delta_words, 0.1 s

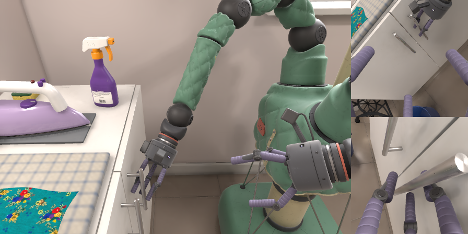R -98 557 444, -45 62 -65, -72 -68 -15, 39. L 132 367 335, -83 48 29, 38 12 92, 102. Camera 1223, 0 56 83, 100 1 0

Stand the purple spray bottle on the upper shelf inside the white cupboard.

R left 4 down 3 near 5 tipaway 0 L right 0 tipaway 0
